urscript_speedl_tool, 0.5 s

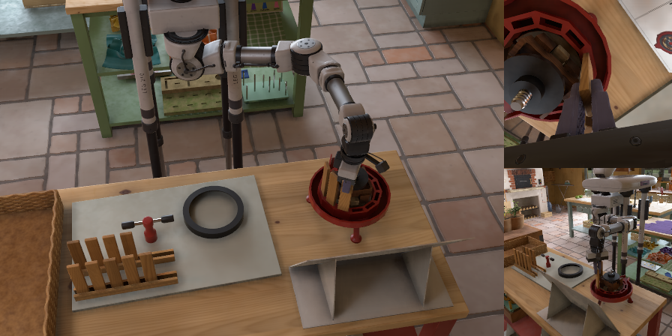R 269 1238 1052, 0 100 0, -35 1 -94, 9. Base. Camera 1439, 0 74 67, 100 0 0

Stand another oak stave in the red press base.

speedl(in_tool([0.000, 0.000, 0.000, 0.00, 0.00, 0.00]), a=5)
rq_move(194)
set_base([0.000, 0.000, 0.000])
